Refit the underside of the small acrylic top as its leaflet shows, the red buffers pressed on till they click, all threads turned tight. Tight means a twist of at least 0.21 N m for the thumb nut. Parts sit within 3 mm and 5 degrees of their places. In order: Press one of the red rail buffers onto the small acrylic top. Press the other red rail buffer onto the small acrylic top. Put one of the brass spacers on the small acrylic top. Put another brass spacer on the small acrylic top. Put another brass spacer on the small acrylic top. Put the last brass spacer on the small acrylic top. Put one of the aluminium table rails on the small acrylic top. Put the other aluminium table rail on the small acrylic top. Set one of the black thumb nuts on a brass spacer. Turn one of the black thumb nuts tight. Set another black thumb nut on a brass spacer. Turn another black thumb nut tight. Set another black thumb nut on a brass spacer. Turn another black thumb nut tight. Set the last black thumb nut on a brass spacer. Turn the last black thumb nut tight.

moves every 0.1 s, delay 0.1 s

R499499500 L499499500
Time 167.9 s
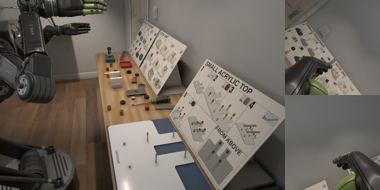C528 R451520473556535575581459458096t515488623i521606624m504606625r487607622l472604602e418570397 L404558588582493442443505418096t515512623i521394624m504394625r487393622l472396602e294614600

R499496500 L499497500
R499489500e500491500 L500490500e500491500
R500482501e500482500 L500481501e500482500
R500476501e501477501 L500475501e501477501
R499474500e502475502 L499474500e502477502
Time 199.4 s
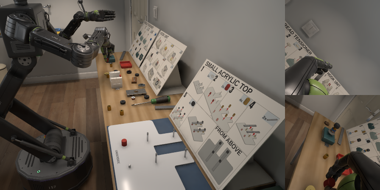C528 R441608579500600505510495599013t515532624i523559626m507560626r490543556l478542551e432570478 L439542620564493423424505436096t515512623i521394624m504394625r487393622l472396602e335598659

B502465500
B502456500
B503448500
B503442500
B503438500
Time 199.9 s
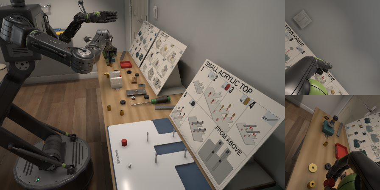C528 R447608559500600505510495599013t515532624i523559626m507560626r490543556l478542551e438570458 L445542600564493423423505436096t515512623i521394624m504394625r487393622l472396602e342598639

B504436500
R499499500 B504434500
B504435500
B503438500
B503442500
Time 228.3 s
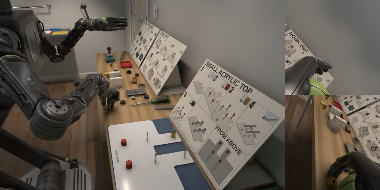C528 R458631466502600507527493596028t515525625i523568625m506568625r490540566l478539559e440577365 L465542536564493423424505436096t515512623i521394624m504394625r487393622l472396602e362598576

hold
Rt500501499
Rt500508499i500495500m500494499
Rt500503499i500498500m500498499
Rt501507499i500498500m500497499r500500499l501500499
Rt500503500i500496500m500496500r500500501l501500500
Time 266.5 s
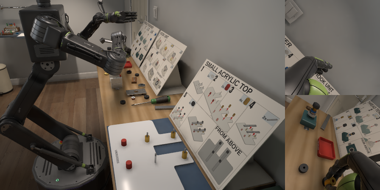C528 R467613577502600507519493598009t515536624i523559625m506561625r490543556l478542551e468577474 L476542603564493423423505436096t515512623i521394624m504394625r487393622l472396602e373598642

R507498484500502500500
R513498470500505500500
R518498458500509500500
R521497452500512500500
R521498451500515500500
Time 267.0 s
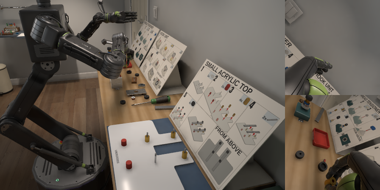C528 R473613563502600507529493595009t515536624i523559625m506561625r490543556l478542551e466576463 L476542603564493423423505436096t515512623i521394624m504394625r487393622l472396602e373598642

R520498452500517500500m500494497
R519499453500518500500t499512496i499495498m500493496
R517498455500519500500t499510497i500496499e485492465
R515498456499519500500m500494497
R515498456499519500500
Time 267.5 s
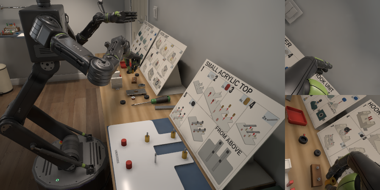C528 R484612537504600506559492580009t515536624i524559625m506560625r490543556l478542551e459574441 L476542603564493423423505436096t515512623i521394624m504394625r487393622l472396602e373598642

R514499456500518500500
R512499456500518500500
R511498456500518500500
R511498455499519500500
R510498455499519500500
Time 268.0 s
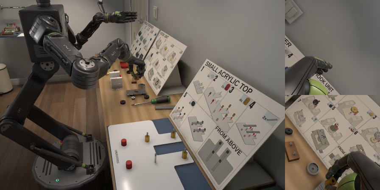C528 R492611513506600504583493555009t515535624i524558625m506560625r490543556l478542551e448569425 L476542602564493423423505436096t515512623i521394624m504394625r487393622l472396602e373598642

R509498455500518500500
R509498455500518500500e481481479
R509498455500519500500
R508498455500519500500
R508498455500518500500
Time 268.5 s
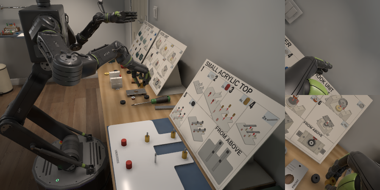C528 R498611488507600502597493522009t515535624i524558625m506560625r490543556l478542551e438561413 L476542602564493423423505436096t515512623i521394624m504394625r487393622l472396602e373598642

R509498455499518500500
R509498455499519500500
R508498455500519500500
R509498455500518500500
R508498455500518500500
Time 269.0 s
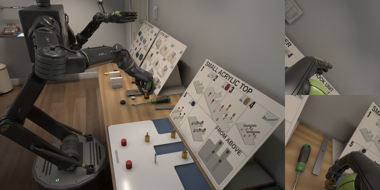C528 R503610463507600499599493487009t515535624i524558625m506560625r490543556l478542551e429553407 L476542602564493423423505436096t515512623i521394624m504394625r487393622l472396602e373598642

R508498456500519501500
R507497455500519500500
R506497455499518500500t500512496i499496498
R505498455499518500500t500511496
R505498455500519500500
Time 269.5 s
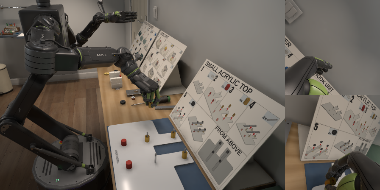C528 R507610438506600497588493454009t515536624i524558625m506560625r490543556l478542551e423548404 L476542602564493423423505436096t515512623i521394624m504394625r487393622l472396602e373598642

R504498455500519500500
R502498455500519500500
R501498455500518500500
R501497454500518500500
R500497451499518500500
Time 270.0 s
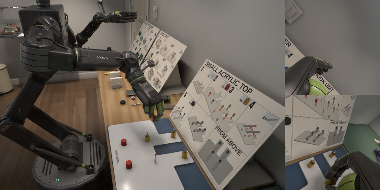C528 R509609413504600495567494426009t515536624i524558625m506560625r490543556l478542551e422546403 L476542602564493423423505436096t515512623i521394624m504394625r487393622l472396602e373598642

R499498449499518500500
R498500448500515500500t501511497
R498502451500512500500t501513496i498495499m500493498
R499507462499509500500t501515495i498494498m500492497
R499511475499505500500
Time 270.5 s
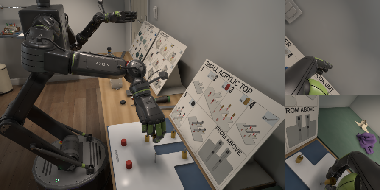C528 R509610385503600494543494410009t515536624i523559625m506561625r490543556l478542551e422546404 L476542602564493423423505436096t515512623i521394624m504394625r487393622l472396602e373598642

R499507488m500491496
R499501497499501500500t500512496i499495498m500493497
R499498501t500511496
Rt500510497i499496499
R499498501500500499500m500494497
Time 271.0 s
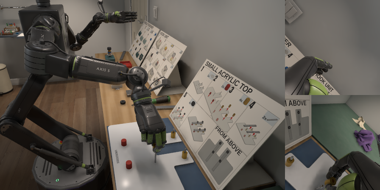C528 R509613380502600493540493409009t515536624i523559625m506560625r490543556l478542551e423548404 L476542602564493423423505436096t515512623i521394624m504394625r487393622l472396602e373598642

hold
R500500501500500500500
R500504503
R501506504499500501500
R501507504
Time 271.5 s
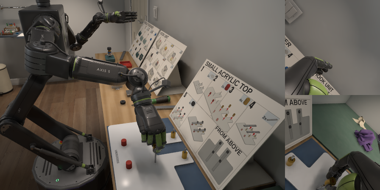C528 R509615380502600493540493409009t515536624i523559625m506560625r490543556l478542551e423548404 L476542602564493423423505436096t515512623i521394624m504394625r487393622l472396602e373598642

R500506503
R499505500
R499504499
R499504501
hold
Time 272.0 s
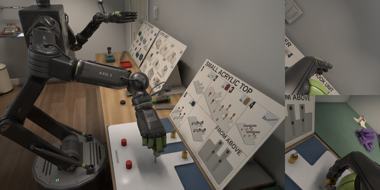C528 R510618381502600493540493409009t515536624i523559625m506560625r490543556l478542551e425550405 L476542602564493423423505436096t515512623i521394624m504394625r487393622l472396602e373598642

R499500501
hold
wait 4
R499497502
hold
hold
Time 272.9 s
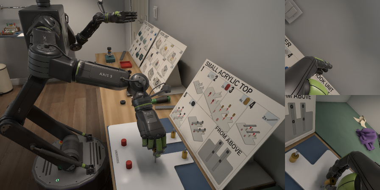C528 R510619381502600493540493409009t515536624i523559625m506560625r490543556l478542551e425551405 L476542602564493423423505436096t515512623i521394624m504394625r487393622l472396602e373598642

R499498501
hold
R499499501
R499506501
R499513501
R499516501500500501500
R499516501t499510497
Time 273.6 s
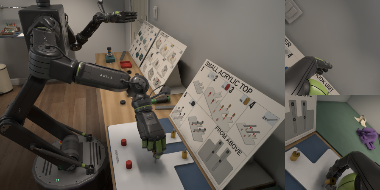C528 R510622381502600493540493409009t515536624i523559625m506561625r490543556l478542551e425552405 L476542602564493423423505436096t515512623i521394624m504394625r487393622l472396602e373598642

R499512501
R499507501t499511496e502499501
R499502501t499510497
Rt500511496
Rt500510497
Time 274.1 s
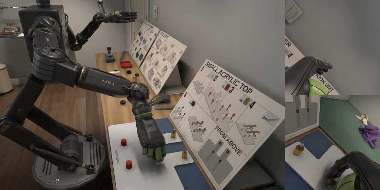C528 R510628381501600493540493409009t514536624i523559625m506561625r490543556l478542551e427553406 L476542602564493423423505436096t515512623i521394624m504394625r487393622l472396602e373598642

R499500501t500511496i500495498m500493497
Rt500509497i500496499m500494498
Rt500503499i500499499m500498499
Rt500499500i499502500m500501500
Rt500497500i499504500m500503500
Rt500495500i500505500m500505500
Rt500492500i500506500m500507500r500498504l501498503
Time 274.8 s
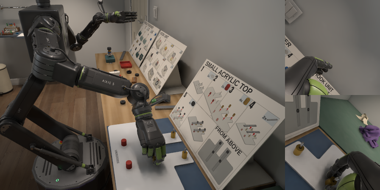C528 R509628381501600493540493409014t515534624i523562625m506563625r490543556l478542551e427553406 L476542602564493423423505436096t515512623i521394624m504394625r487393622l472396602e373598642

Rr500499504l500499503
Rm500501501r500498507l501498505
Rt501497501r500500504l500499503
Rt501499500i501500500m500498500r500500504l500500502
Rr500500502l500500502
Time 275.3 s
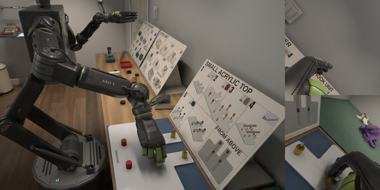C528 R509628381501600493540493409026t515527624i523567625m506568626r490541563l478540556e427554406 L476542602564493423423505436096t515512623i521394624m504394625r487393622l472396602e373598642

Rr500500502
hold
R499496501t500495500i500505500m500505500r500500501l500500502
R499482501r500499501
R500467503
R503461516500502500500r500499501l501499501
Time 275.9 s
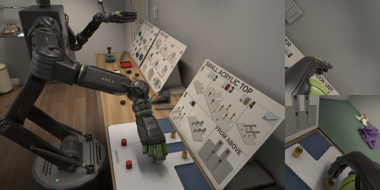C528 R510623381501600493540493409034t515522624i524571625m506571625r490541565l478540559e427552406 L477542602564493423423505436096t515512623i521394624m504394625r487393622l472396602e373598642

R508464531500503500500
R512474542501504500500
R514485549501505500500
R515493553501506500500
R515497553501506500500
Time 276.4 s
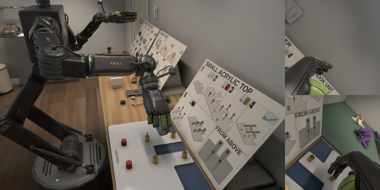C528 R515610401501600493533494406035t515522624i524572625m506572625r490540566l479539560e431553408 L476542602564493423423505436096t515512623i521394624m504394625r487393622l472396602e373598642

R515498553501506500500
R514499553501506500500
R514500553501506500500
R514499553501506500500
R514499553501506500500
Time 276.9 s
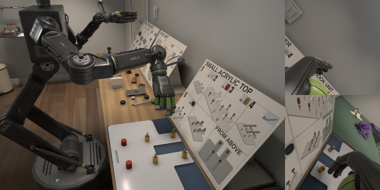C528 R524610430501600495522495403035t515522624i524572625m506572625r490540566l479539560e448563421 L477542602564493423423505436096t515512623i521394624m504394625r487393622l472396602e373598642

R514500553501506500500e530506539
R514501553500506500500
R514502552500506500500
R514509550501505500500
R512515546501505500500
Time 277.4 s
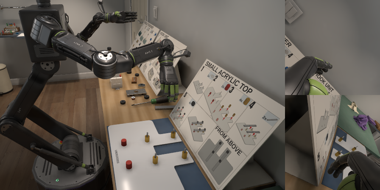C528 R532611459501600496511496401035t515522624i524572625m506572625r490540566l479539560e463567444 L477542602564493423423505436096t515512623i521394624m504394625r487393622l472396602e373598642

R507522530
R503525515
R500516504500501499500
R499505500
R499499499501500500500
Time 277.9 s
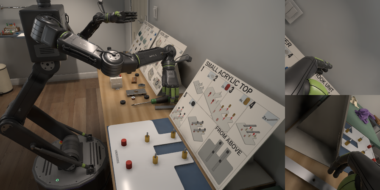C528 R536621471501600496506496400035t515522624i524572625m506572625r490540566l479539560e467572459 L476542603564493423423505436096t515512623i521394624m504394625r487393622l472396602e373598642

hold
hold
hold
hold
R500499499
R500500499
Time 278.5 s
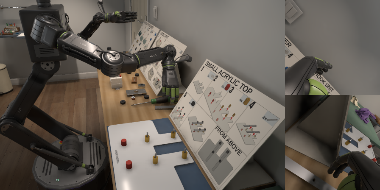C528 R536621471501600497507497400035t515522624i524572625m506572625r490540566l479539560e467572459 L476542603564493423423505436096t515512623i521394624m504394625r487393622l472396602e373598642

hold
hold
hold
R502508499
R504518499
R502521499
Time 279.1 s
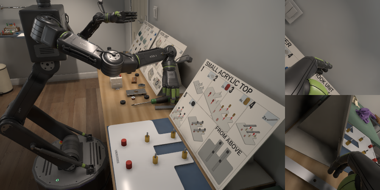C528 R536622471501600497507497400035t515522624i524572625m506572625r490540566l479539560e468572460 L476542602564493423423505436096t515512623i521394624m504394625r487393622l472396602e373598642

R500519499499499500500
R499511499
hold
hold
hold
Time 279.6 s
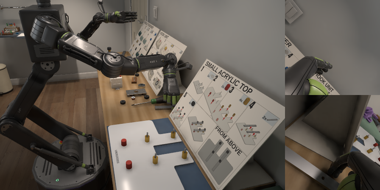C528 R537630470500600496508496400035t515522624i524572625m506572625r490540566l479539560e467575463 L476542603564493423423505436096t515512623i521394624m504394625r487393622l472396602e373598642

Rt500505500i500495500m500495500
Rt500511500i500489500m500489500
Rt500511500i500489500m500489500
Ri500493500m500496500
Rt500506498i499499499m500499498r500500499l500501499
R499500500t501517494i498494497m500494496r500500497l500500498
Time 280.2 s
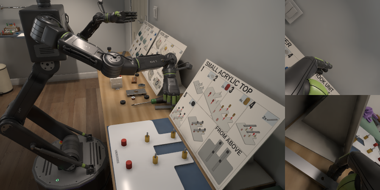C528 R537630470501600496507496400021t515528625i525564626m506564626r490540566l479539560e467575463 L476542603564493423423505436096t515512623i521394624m504394625r487393622l472396602e373598642

Rt503527489i497489495m500488494l501500497
Ri498487496r500500497l501500497
Rt503526490i498485495m499486494r500500497
Rr500500497l501500497
Rr500500497l500500498
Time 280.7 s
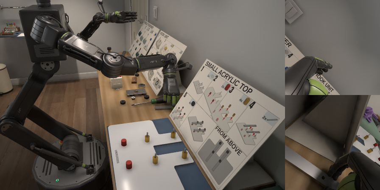C528 R537630470500600496508496400018t515531624i523564625m506564624r490540562l479539556e467575463 L476542603564493423423505436096t515512623i521394624m504394625r487393622l472396602e373598642

Rm499486495r500500497l500500498
Rr500501497l500500498
R499496500
R499483500l500501498
R499468499e504486491
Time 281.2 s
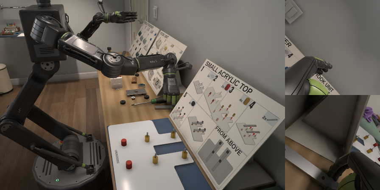C528 R537629470500600496508496400018t515530624i523564625m505563625r490540558l479539553e467575463 L476542603564493423423505436096t515512623i521394624m504394625r487393622l472396602e373598642

R499455499501498500500r499501499e505480488
R499448499500497500500e504480489
R497445497500497499500m500488495r500501499l500501499e504477487
R492447496500497499500e503462478
R485449491500496500500e499450469
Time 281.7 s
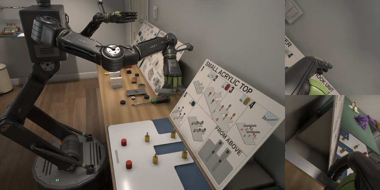C528 R536604470501600496511496401018t515530624i523564625m505563625r490541557l478541551e469565456 L476542603564493423423505436096t515512623i521394624m504394625r487393622l472396602e373598642

R477454484500496500500t502526490r500502499l500501500e492448463
R469464478500497500500e484456460
R463473473500497501500e477467459 Le498497499
R459482471501497501500e471477458
R457491470500497501500e467487459
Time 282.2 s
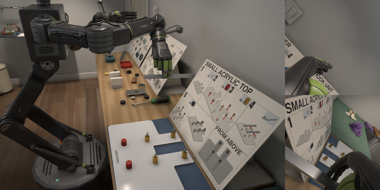C528 R521585459501600496518496402018t515530624i523564625m505563625r490543556l478542551e463541436 L476542602564493423423505436096t515512623i521394624m504394625r487393622l472396602e372597642

R457494471500497500500e465493462
R458495472500497500500e463496465
R464497476e467496473
R473497482500499501500e474500480
R485497490e485500489
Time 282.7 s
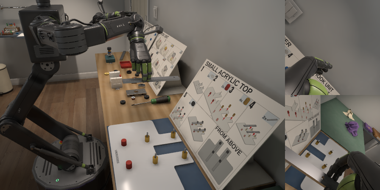C528 R500583444501600497522496403018t515530624i523564625m505563625r490543556l478542551e444537416 L476542602564493423423505436096t515512623i521394624m504394625r487393622l472396602e373598642

R495498497
hold
hold
hold
hold
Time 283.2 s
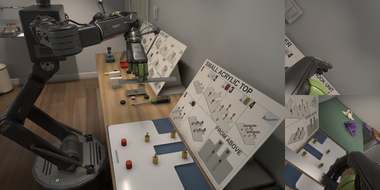C528 R498583443500600497523497403018t515530624i523564625m505563625r490543556l478542551e440537413 L477542602564493423423505436096t515512623i521394624m504394625r487393622l472396602e373598642

hold
hold
Rt501526490i499486496
R498498501500500499500
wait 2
B498496500
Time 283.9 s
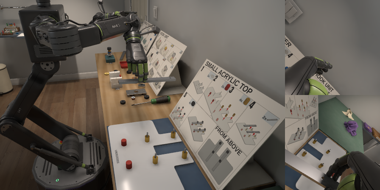C528 R498583443501600497523496403018t514530624i524563625m506564625r490543556l478542551e440537413 L477542602564493423423505436096t515512623i521394624m504394625r487393622l472396602e373598642

B491486500
B484474500
B480469501
B482472501
B490484500
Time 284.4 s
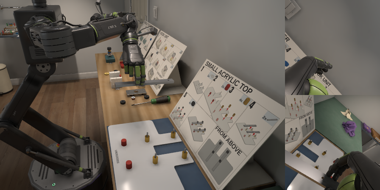C528 R494583433501600496523496403018t514530624i524563625m506564625r490543556l478542551e436537402 L473542592564493423423505436096t515512623i521394624m504394625r487393622l472396602e369598632

hold
hold
hold
hold
hold
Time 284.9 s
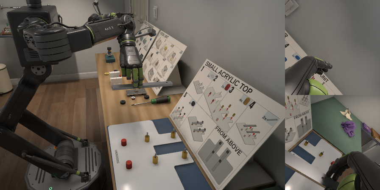C528 R493582430501600496523496403018t514530624i524563625m506564625r490543556l478542551e436536399 L472543590564493424424504436096t515512623i521394624m504394625r487393622l472396602e367597628

hold
Rt504526490m500487494
hold
hold
R502505488
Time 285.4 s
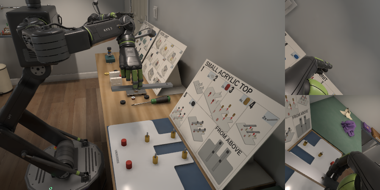C528 R493583428501600497523497403018t515530624i524563625m506563625r490543556l478542551e436537398 L472542587564493423423505436096t515512623i521394624m504394625r487393622l472396602e368598627

R505512473
R507518462
R509520458
R510522456
R510522456
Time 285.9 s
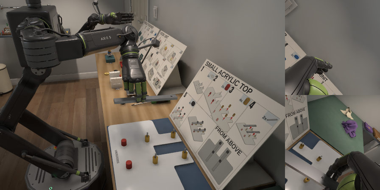C528 R496591413501600497523497403018t515530624i524563625m506563625r490543556l478542551e429540394 L471542587564493423423505436096t515512623i521394624m504394625r487393622l472396602e368598628

R510522456
R510522456
R509523457
R509524461
R507523471
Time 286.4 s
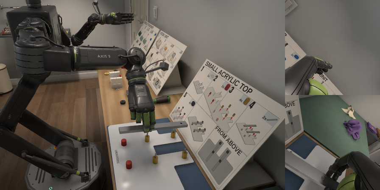C528 R502604389500600497523497403018t515530624i524563625m506563625r490543556l478542551e424543392 L472542587564493423423505436096t515512623i521394624m504394625r487393622l472396602e368598628

R504520482
R502511493
R500502499
hold
hold
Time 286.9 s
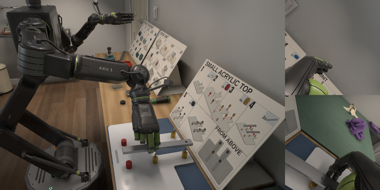C528 R505613380501600497523497403018t515530624i524563625m506563625r490543556l478542551e426544392 L472542587564493423423505436096t515512623i521394624m504394625r487393622l472396602e368598628

R498502500500501498500
R498507499501502497500
R497510499501501496500
R497509499501501496500
R498506500
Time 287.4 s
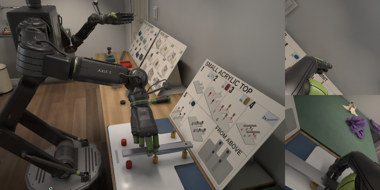C528 R504616379504600498521497402018t515530624i524563625m506563625r490543556l478542551e425545392 L472542587564493423423505436096t515512623i521394624m504394625r487393622l472396602e368598628

R499504500
R500503501
R499502501
hold
R499499500
